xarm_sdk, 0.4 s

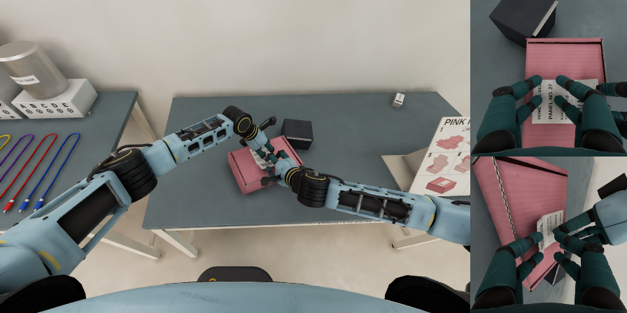R 476 -132 917, 74 24 -63, 60 19 78, 16, tips 19 -16 131, 19 16 131, -19 16 131, -19 -16 131. L 558 -115 902, 21 -50 -84, -93 -36 -1, 20, tips 19 18 131, 19 -18 131, -19 -18 131, -19 17 131. Base. Head 0 55. Camera 123 -1 1462, 57 0 -82, 0 -100 0
right.set_servo_cartesian([475.6, -131.9, 917.1, 128.9, 0.0, 107.9])
right.set_gripper_position(125)
right.move_thumb(18.5, -16.3, 131.0)
right.move_index(18.6, 16.3, 130.9)
right.move_middle(-18.6, 16.1, 131.1)
right.move_ring(-18.6, -16.4, 131.4)
left.set_servo_cartesian([557.7, -115.2, 902.1, -179.0, -32.9, -69.4])
left.set_gripper_position(150)
left.move_thumb(18.8, 18.4, 130.8)
left.move_index(18.6, -17.5, 131.0)
left.move_middle(-18.6, -18.1, 130.7)
left.move_ring(-18.6, 17.1, 131.2)
base.move(0.0, 0.0, 0.0)
head.move(0.1, 55.0)

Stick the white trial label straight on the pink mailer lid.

right.set_servo_cartesian([455.7, -139.5, 915.7, 128.9, 0.0, 107.9])
right.set_gripper_position(124)
right.move_thumb(18.5, -16.0, 131.2)
right.move_index(18.6, 16.0, 130.8)
right.move_middle(-18.6, 15.9, 131.1)
right.move_ring(-18.6, -16.1, 131.3)
left.set_servo_cartesian([558.1, -114.0, 895.3, -179.3, -32.8, -69.1])
left.move_thumb(18.8, 18.5, 130.8)
left.move_index(18.6, -17.8, 131.1)
left.move_middle(-18.6, -18.4, 131.8)
left.move_ring(-18.6, 18.8, 132.4)
head.move(0.2, 54.9)
